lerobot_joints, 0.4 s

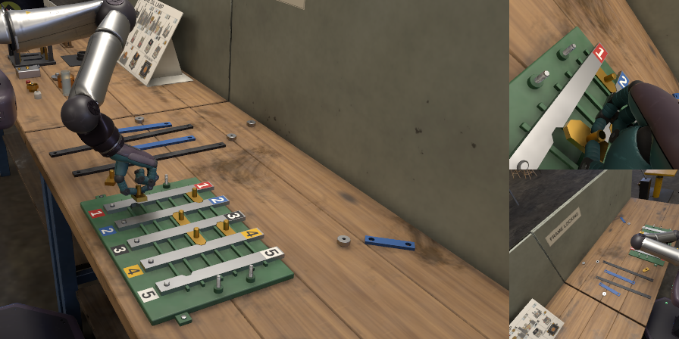R joints 3 85 -68 119 130 86 -138, 349 -308 59, 0 -19 -98, 100 9 -2, 1, tips 18 34 106, 18 56 108, 7 45 63, -10 42 56, -22 41 51. Torso joints 769. Base. Camera -24 -1387 702, 47 76 -45, 86 -51 5
{"j1.pos": 2.7, "j2.pos": 84.9, "j3.pos": -68.5, "j4.pos": 118.9, "j5.pos": 130.2, "j6.pos": 85.9, "j7.pos": -138.2, "grip.pos": 2, "thumb_x.pos": 17.6, "thumb_y.pos": 34.2, "thumb_z.pos": 106.1, "index_x.pos": 18.5, "index_y.pos": 56.4, "index_z.pos": 108.1, "middle_x.pos": 6.7, "middle_y.pos": 44.9, "middle_z.pos": 62.7, "ring_x.pos": -9.9, "ring_y.pos": 42.1, "ring_z.pos": 56.2, "little_x.pos": -21.8, "little_y.pos": 41.3, "little_z.pos": 51.0, "t1.pos": 768.6, "forward.pos": 0.0, "left.pos": 0.0, "turn_left.pos": 0.0}

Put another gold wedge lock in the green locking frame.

{"j1.pos": 4.2, "j2.pos": 86.2, "j3.pos": -66.8, "j4.pos": 118.0, "j5.pos": 131.8, "j6.pos": 85.9, "j7.pos": -139.8, "grip.pos": 0, "thumb_x.pos": 18.0, "thumb_y.pos": 38.1, "thumb_z.pos": 103.9, "index_x.pos": 19.5, "index_y.pos": 51.3, "index_z.pos": 104.9, "middle_x.pos": 6.7, "middle_y.pos": 44.4, "middle_z.pos": 63.3, "ring_x.pos": -10.4, "ring_y.pos": 41.6, "ring_z.pos": 56.7, "little_x.pos": -21.4, "little_y.pos": 41.3, "little_z.pos": 51.0, "t1.pos": 768.7, "forward.pos": 0.0, "left.pos": 0.0, "turn_left.pos": 0.0}
